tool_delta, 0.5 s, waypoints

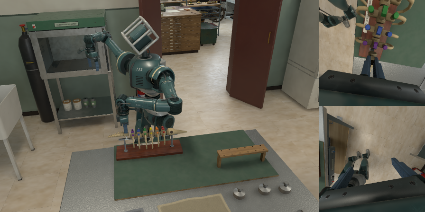R -512 664 1811, 0 100 0, -62 0 78, 110. L -236 890 1296, 0 100 1, 12 1 -99, 9. Base. Camera 1079, -2 49 87, 100 3 0

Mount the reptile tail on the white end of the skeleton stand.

R500500500 L500500504500500500492
